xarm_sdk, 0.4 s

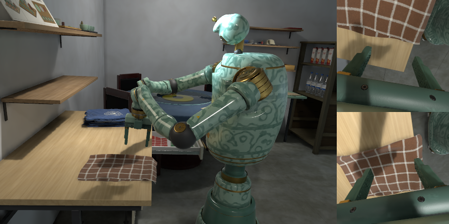R 476 -111 978, 8 1 -100, -100 -1 -8, 78. L 476 107 977, 8 -1 -100, -100 -1 -8, 78. Base. Camera 383 1140 1397, -3 -97 -26, -100 2 5
right.set_servo_cartesian([475.7, -111.5, 977.9, -175.2, 0.6, -89.6])
right.set_gripper_position(601)
left.set_servo_cartesian([476.4, 107.0, 977.2, -175.5, -0.4, -89.2])
left.set_gripper_position(603)
base.move(0.0, 0.0, 0.0)

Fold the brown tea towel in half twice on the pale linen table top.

right.set_servo_cartesian([444.1, -109.7, 955.3, -163.4, 0.6, -89.5])
right.set_gripper_position(567)
left.set_servo_cartesian([446.7, 106.8, 953.8, -163.3, -0.1, -89.3])
left.set_gripper_position(580)
